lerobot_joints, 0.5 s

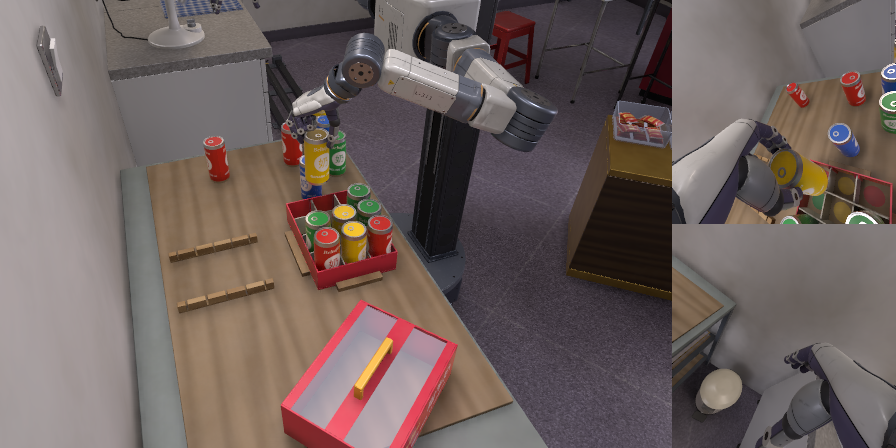R joints 108 69 -75 120 -97 90 -130, 480 -288 1133, 0 0 -100, 100 0 0, 96, tips 15 -12 123, 21 106 124, 4 106 125, -13 107 122, -28 104 102. L joints 86 86 -65 109 110 -75 -20, 459 370 1072, 0 0 -100, -71 71 -1, 45, tips 15 -16 125, 24 -76 125, 6 -76 125, -10 -42 56, -22 -41 51. Torso joints 648. Camera 736 1254 1649, -26 -71 -66, -94 34 0
{"right_j1.pos": 108.0, "right_j2.pos": 69.4, "right_j3.pos": -75.5, "right_j4.pos": 120.5, "right_j5.pos": -97.4, "right_j6.pos": 90.4, "right_j7.pos": -129.7, "right_grip.pos": 100, "right_thumb_x.pos": 14.9, "right_thumb_y.pos": -12.0, "right_thumb_z.pos": 123.1, "right_index_x.pos": 21.1, "right_index_y.pos": 105.6, "right_index_z.pos": 124.2, "right_middle_x.pos": 3.9, "right_middle_y.pos": 106.3, "right_middle_z.pos": 125.3, "right_ring_x.pos": -12.5, "right_ring_y.pos": 106.7, "right_ring_z.pos": 121.6, "right_little_x.pos": -28.1, "right_little_y.pos": 104.4, "right_little_z.pos": 102.2, "left_j1.pos": 86.0, "left_j2.pos": 85.5, "left_j3.pos": -64.7, "left_j4.pos": 109.2, "left_j5.pos": 109.6, "left_j6.pos": -75.0, "left_j7.pos": -19.7, "left_grip.pos": 47, "left_thumb_x.pos": 15.2, "left_thumb_y.pos": -16.4, "left_thumb_z.pos": 124.5, "left_index_x.pos": 24.1, "left_index_y.pos": -76.3, "left_index_z.pos": 125.5, "left_middle_x.pos": 6.1, "left_middle_y.pos": -76.3, "left_middle_z.pos": 125.2, "left_ring_x.pos": -10.2, "left_ring_y.pos": -42.0, "left_ring_z.pos": 56.4, "left_little_x.pos": -21.5, "left_little_y.pos": -41.3, "left_little_z.pos": 51.2, "t1.pos": 648.2}

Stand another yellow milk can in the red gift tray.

{"right_j1.pos": 108.0, "right_j2.pos": 69.4, "right_j3.pos": -75.5, "right_j4.pos": 120.5, "right_j5.pos": -97.4, "right_j6.pos": 90.4, "right_j7.pos": -129.7, "right_grip.pos": 100, "right_thumb_x.pos": 14.9, "right_thumb_y.pos": -12.0, "right_thumb_z.pos": 123.1, "right_index_x.pos": 21.1, "right_index_y.pos": 105.6, "right_index_z.pos": 124.2, "right_middle_x.pos": 3.9, "right_middle_y.pos": 106.3, "right_middle_z.pos": 125.3, "right_ring_x.pos": -12.6, "right_ring_y.pos": 106.7, "right_ring_z.pos": 121.6, "right_little_x.pos": -28.1, "right_little_y.pos": 104.4, "right_little_z.pos": 102.2, "left_j1.pos": 84.3, "left_j2.pos": 91.8, "left_j3.pos": -64.6, "left_j4.pos": 107.4, "left_j5.pos": 113.6, "left_j6.pos": -75.9, "left_j7.pos": -27.7, "left_grip.pos": 31, "left_thumb_x.pos": 17.0, "left_thumb_y.pos": -36.3, "left_thumb_z.pos": 120.5, "left_index_x.pos": 22.7, "left_index_y.pos": -66.0, "left_index_z.pos": 124.3, "left_middle_x.pos": 6.1, "left_middle_y.pos": -66.9, "left_middle_z.pos": 122.9, "left_ring_x.pos": -9.6, "left_ring_y.pos": -41.4, "left_ring_z.pos": 56.8, "left_little_x.pos": -20.8, "left_little_y.pos": -40.4, "left_little_z.pos": 51.3, "t1.pos": 648.3}
